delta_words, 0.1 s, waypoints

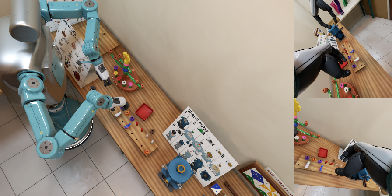R -39 1164 521, 0 100 0, 95 0 31, 34, tips 15 22 124, 21 71 125, 4 71 126. L -136 1227 717, 0 100 5, -69 -4 72, 31, tips 15 -24 125, 22 -69 125, 4 -70 125. Base. Camera 1532, 9 89 45, 100 -10 0

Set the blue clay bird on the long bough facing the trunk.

R right 0 tipaway 0 open 1t500500500i500499500m500500500 L left 11 down 19 near 14 tipnear 1 cw 4 close 1t500500500i500500500m500500500 B500499500
